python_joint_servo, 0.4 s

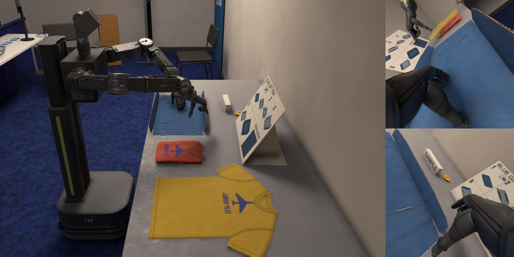R joints 107 44 -116 79 101 -42 7, 644 -230 100, 0 0 -100, 90 44 0, 61, tips 12 -11 103, 13 89 104, 5 37 63, -8 34 56, -18 33 50. L joints 96 39 -112 100 99 -32 -12, 522 65 13, 2 -3 -100, -41 91 -4, 81, tips 14 11 102, 18 -90 104, 5 -87 105, -10 -90 103, -24 -88 86. Torso joints 604. Base. Camera 590 -1746 808, 1 89 -46, 100 -1 1
right.servo_j([1.873, 0.771, -2.024, 1.379, 1.756, -0.740, 0.121])
right.gripper.move(0.061)
right.move_thumb(0.012, -0.011, 0.103)
right.move_index(0.013, 0.089, 0.104)
right.move_middle(0.005, 0.037, 0.063)
right.move_ring(-0.008, 0.034, 0.056)
right.move_little(-0.018, 0.033, 0.050)
left.servo_j([1.676, 0.689, -1.962, 1.740, 1.723, -0.563, -0.202])
left.gripper.move(0.081)
left.move_thumb(0.014, 0.011, 0.102)
left.move_index(0.018, -0.090, 0.104)
left.move_middle(0.005, -0.087, 0.105)
left.move_ring(-0.010, -0.090, 0.103)
left.move_little(-0.024, -0.088, 0.086)
torso.move(0.604)
base.move(0.000, 0.000, 0.000)

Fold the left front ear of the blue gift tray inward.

right.servo_j([1.869, 0.765, -2.021, 1.366, 1.763, -0.743, 0.112])
right.move_thumb(0.012, -0.011, 0.104)
right.move_index(0.012, 0.089, 0.104)
right.move_little(-0.018, 0.032, 0.050)
left.servo_j([1.685, 0.701, -2.003, 1.806, 1.644, -0.558, -0.107])
left.gripper.move(0.071)
left.move_thumb(0.010, 0.006, 0.102)
left.move_middle(0.000, -0.082, 0.108)
torso.move(0.603)
base.move(0.018, -0.001, 0.001)
